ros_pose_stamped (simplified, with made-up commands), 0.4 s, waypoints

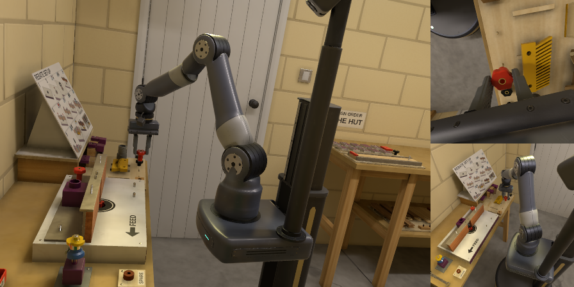R 321 -385 85, -1 0 -100, 100 2 -1, 35. Base. Camera 540 1042 542, -33 -91 -26, -94 30 15
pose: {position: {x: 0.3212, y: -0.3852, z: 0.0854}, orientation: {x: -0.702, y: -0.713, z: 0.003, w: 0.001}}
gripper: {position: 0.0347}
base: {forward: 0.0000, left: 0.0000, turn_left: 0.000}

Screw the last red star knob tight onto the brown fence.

pose: {position: {x: 0.3491, y: -0.3266, z: 0.1432}, orientation: {x: -0.598, y: -0.802, z: 0.004, w: -0.001}}
gripper: {position: 0.0260}
